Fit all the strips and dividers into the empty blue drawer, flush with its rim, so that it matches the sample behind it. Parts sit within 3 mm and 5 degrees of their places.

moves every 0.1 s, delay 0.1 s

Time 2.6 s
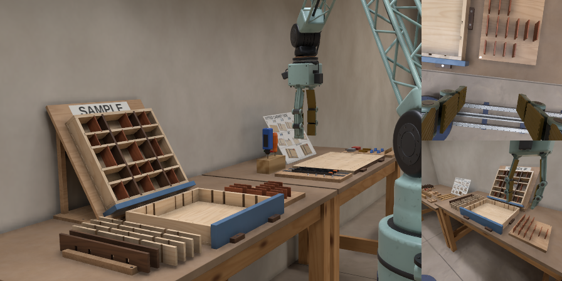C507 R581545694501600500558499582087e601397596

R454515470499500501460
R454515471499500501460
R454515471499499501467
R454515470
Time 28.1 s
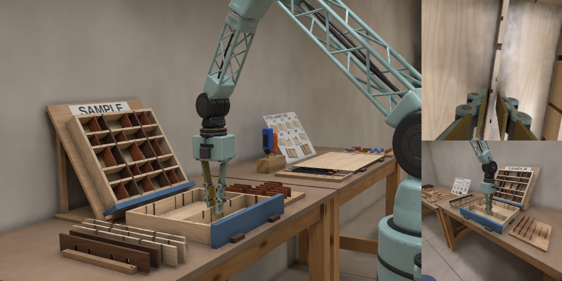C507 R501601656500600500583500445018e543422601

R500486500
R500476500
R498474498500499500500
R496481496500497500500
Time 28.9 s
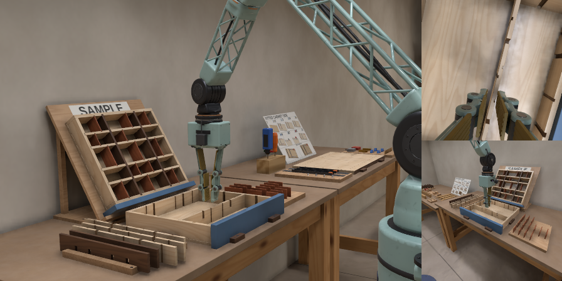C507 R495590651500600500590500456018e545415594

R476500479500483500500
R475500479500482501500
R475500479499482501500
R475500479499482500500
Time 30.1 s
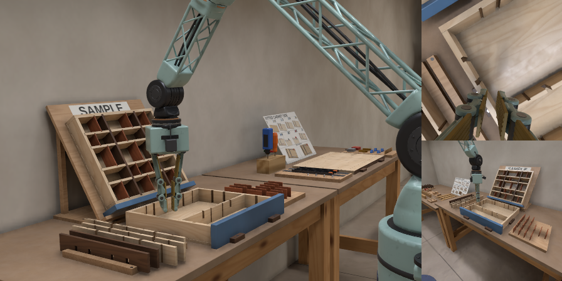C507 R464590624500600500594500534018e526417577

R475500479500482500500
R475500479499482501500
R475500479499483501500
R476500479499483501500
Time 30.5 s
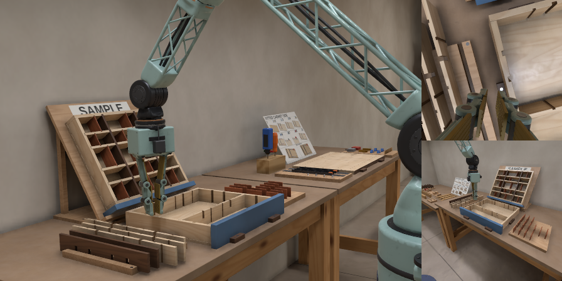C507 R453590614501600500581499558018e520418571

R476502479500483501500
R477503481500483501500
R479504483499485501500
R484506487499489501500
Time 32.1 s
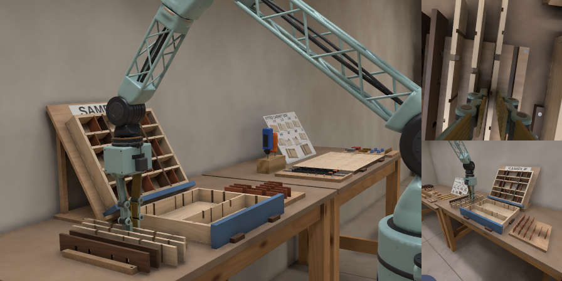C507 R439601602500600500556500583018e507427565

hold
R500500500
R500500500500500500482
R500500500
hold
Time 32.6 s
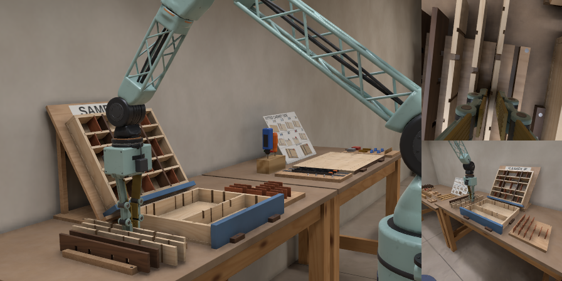C507 R439602602500600500555500583018e507428565

hold
hold
hold
hold
hold
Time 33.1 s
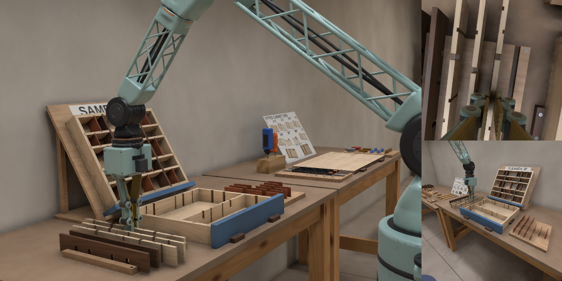C507 R439602602500600500555500583008e507428565

R500496500
R500491500
R500479500
R500468500
R501462501
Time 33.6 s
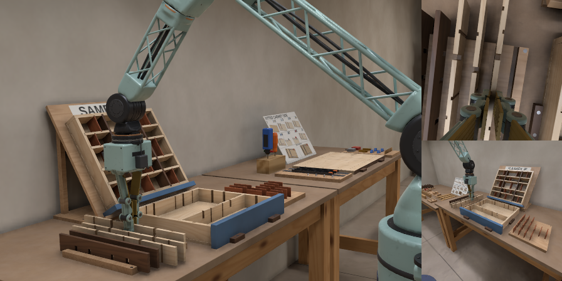C507 R439598602500600500555500583008e509425564

R501464502
R503476506499496499500
R506487512499492499500
R509496521500488500500
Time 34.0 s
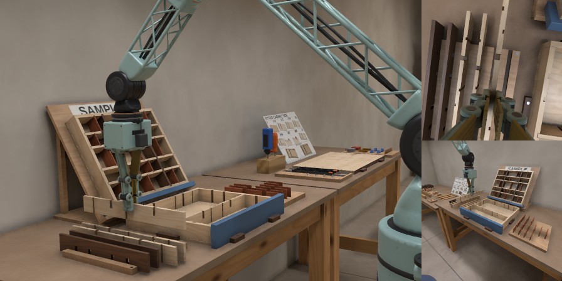C507 R440583603500600500553500585008e515418562

R512499527500485500500
R513500529500483500500
R514501530501482500500
R515500530501481500500
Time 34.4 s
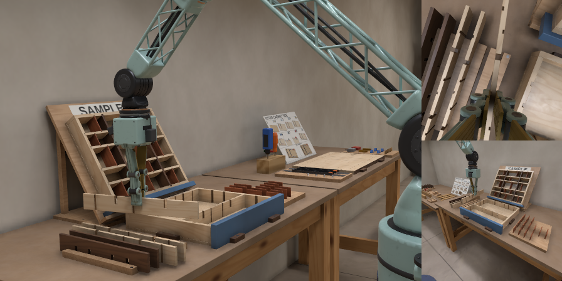C507 R444582613500600499534501594008e518418568

R515500531501481500500
R515500531501482500500
R515500531501482500500
R515499531501481500500
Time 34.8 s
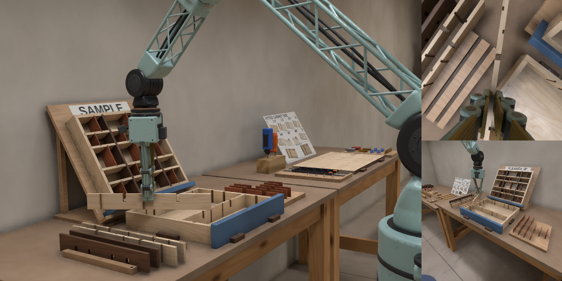C507 R450582627500600499505501600008e522419575

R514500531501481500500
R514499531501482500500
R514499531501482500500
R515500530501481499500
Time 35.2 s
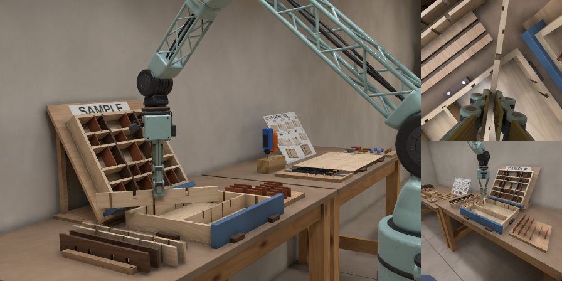C507 R456582640500600499477501597008e525421583

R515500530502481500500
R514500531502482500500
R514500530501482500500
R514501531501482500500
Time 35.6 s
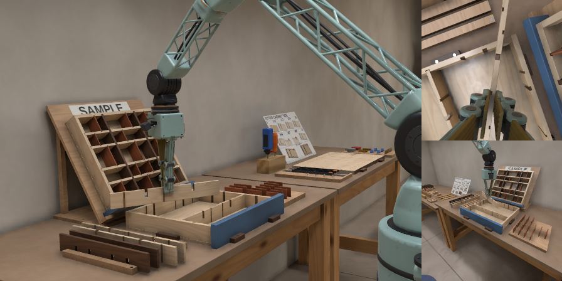C507 R462582653500600500450500587008e529424590

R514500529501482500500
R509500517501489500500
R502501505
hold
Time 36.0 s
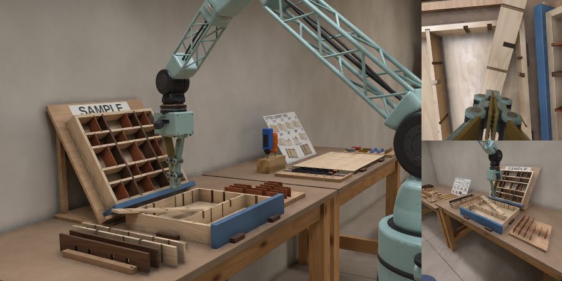C507 R467582665499600499431500572000e532426596

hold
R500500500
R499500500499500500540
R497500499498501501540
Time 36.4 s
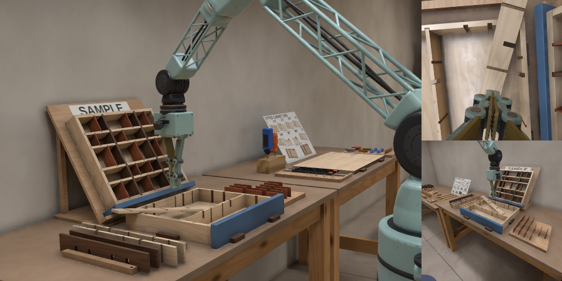C507 R467582665500600500431500572000e532426596

R494502497497503502540
R490505493495504504540
R486511491493505505537
R486519491492506505500
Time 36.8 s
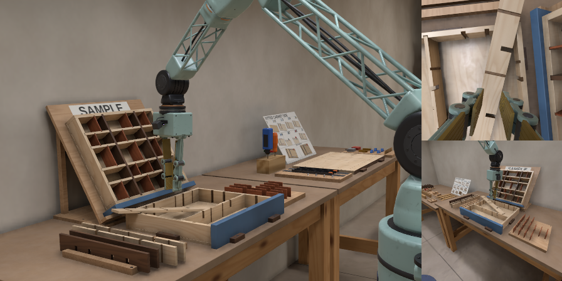C507 R465583663497600496433501575039e532428598

R488526492493505504500
R492530494496503503500
R495528495
R497523496
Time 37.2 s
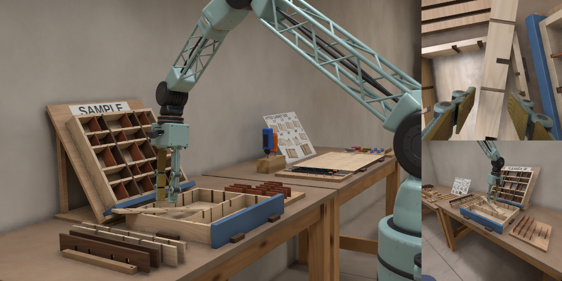C507 R460593660492599487438505579062e528435603

R498516498
R499509499500500501500
R500504499
hold
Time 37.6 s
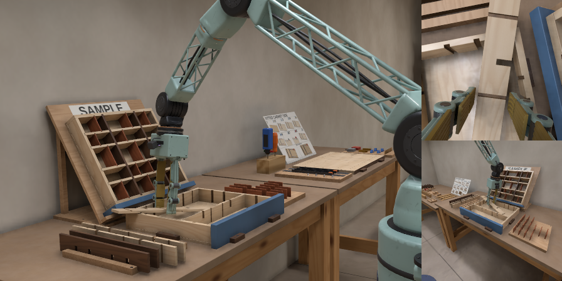C507 R459601658491599487439505579062e526439604

hold
hold
R500500500500500500460
R500500500500500500460
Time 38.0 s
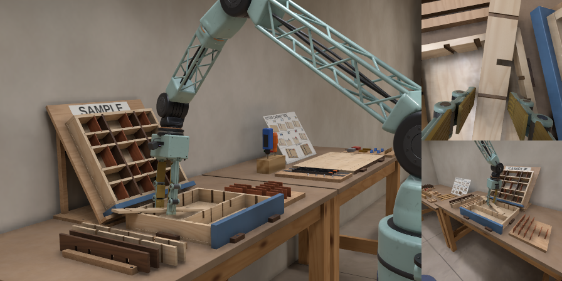C507 R459601658491599487439505579062e526439604

R500500500500500500460
R500500500500500500460
R500500500500500500490
R500500500500500500490
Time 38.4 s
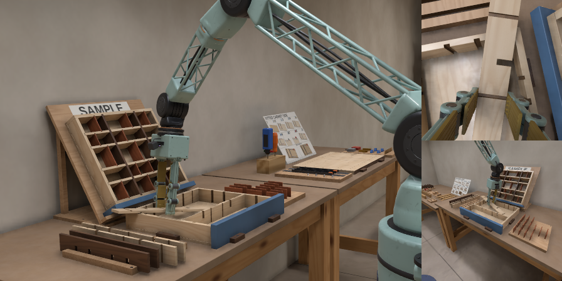C507 R459601658491599487439505579049e526439604

R500500500500500500490
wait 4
R500498500
R500494500501500499500
R499487500504500497500
R499481499506500495500
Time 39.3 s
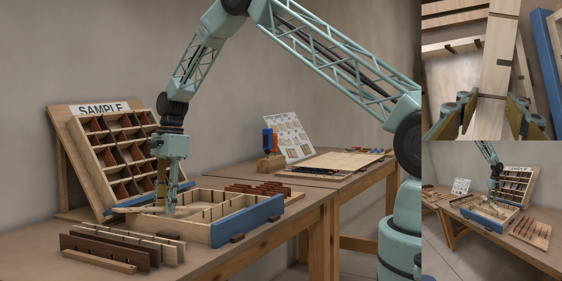C507 R459599658491599488439504579049e526438604

R500477498508500493500
R500477498509500492500
R503484496508501493500
R506492494505502495500
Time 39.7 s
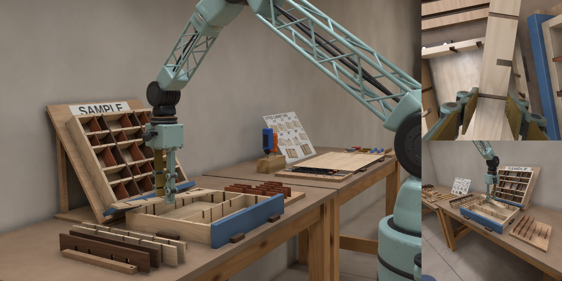C507 R459590658500600499439500579049e525432596

R513497490502506498500
R519499487501511499500
R524499484500515500500
R527499482499517499500
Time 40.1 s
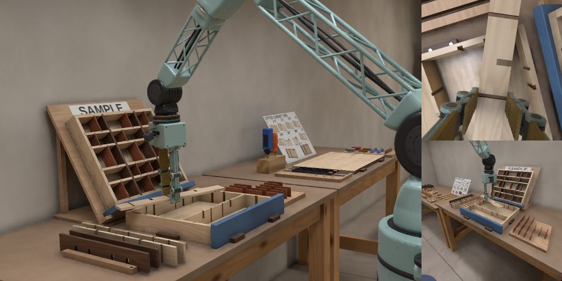C507 R465589653502600503450498586049e526427591

R528499482499518499500
R527499482499518499500
R526499483498518499500
R524499485498519499500
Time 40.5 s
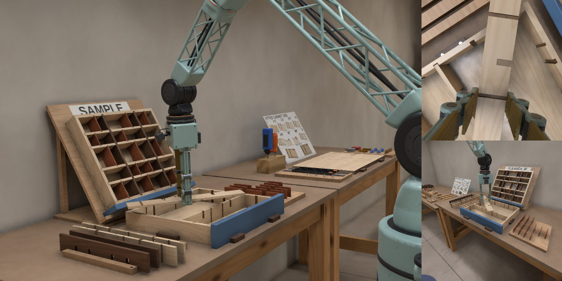C507 R477589646502600503475498597049e532419588

R520500487499519499500
R515500490499518499500
R511500493499518498500
R508500497499518499500
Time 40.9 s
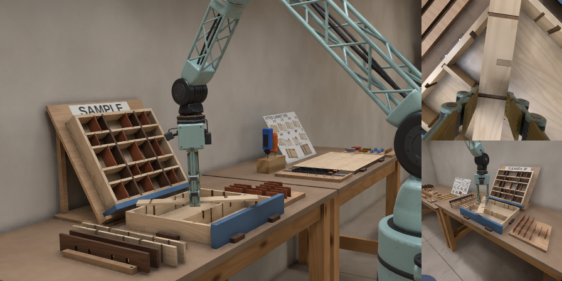C507 R485589641503600501503499600049e537415586

R503500500499518499500
R498499503499518499500
R494500505500518499500
R493500506500518500500
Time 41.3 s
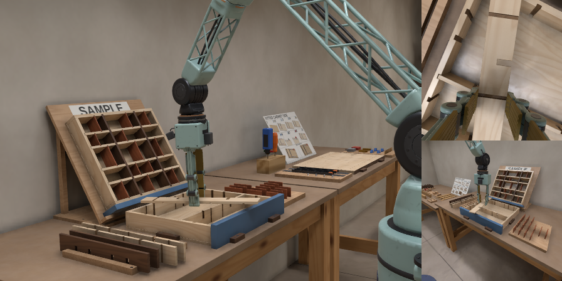C507 R486589641504600499531500595049e537415587

R493501507500516501500
R494503506500514501500
R496507504501510501500
R497510502501506500500
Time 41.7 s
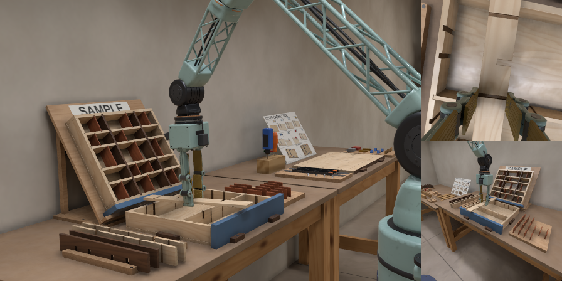C507 R483590643504600498552500585049e535418589

R499511501
R499509501
R500505500
hold
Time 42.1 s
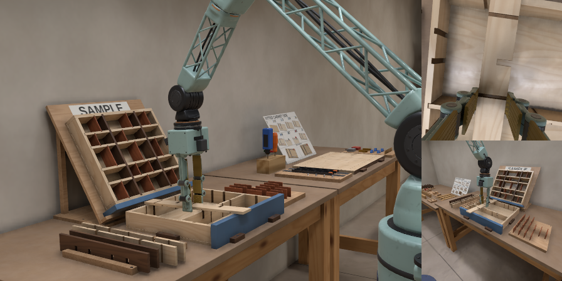C507 R482595644504600498555499584049e533421591

hold
R500500500500501500500
hold
hold
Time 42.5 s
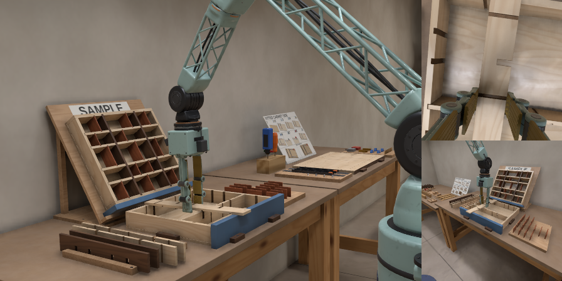C507 R483595644504600498556499583049e533421591

R500500500500500500519
hold
hold
hold
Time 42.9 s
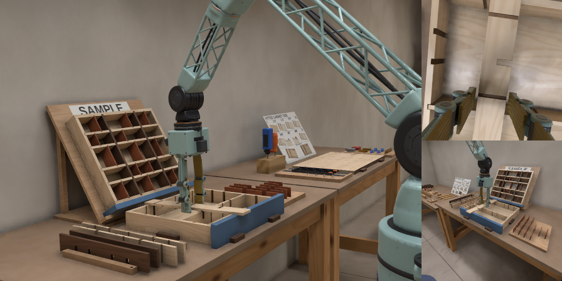C507 R482595644504600498556499583067e533421591

hold
R500500500499500501500
R501500501498500502500
R502498502495500504500
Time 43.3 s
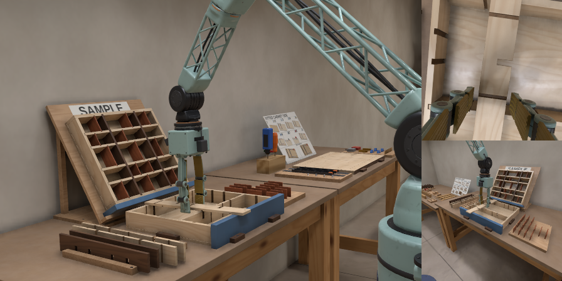C507 R482595644503600498556500583068e534421591

R501497502491500506500
R502496503487501509500
R503496504484501511500
R503496505483501512500
